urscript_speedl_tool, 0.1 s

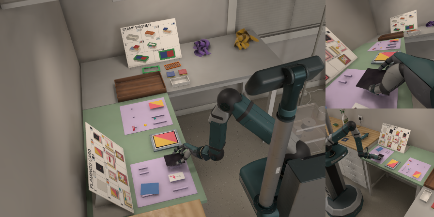R -43 1310 1069, -80 57 -17, -21 0 98, 35, tips 15 13 125, 15 82 126, 6 44 63. Base. Camera 1360, -6 67 74, 100 9 0

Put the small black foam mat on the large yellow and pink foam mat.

speedl(in_tool([0.000, 0.000, 0.000, 0.00, 0.00, 0.00]), a=5)
rq_move(202)
set_thumb([0.000, 0.000, 0.000])
set_index([0.000, 0.000, 0.000])
set_middle([0.000, 0.000, 0.000])
set_base([0.079, 0.000, 0.00])
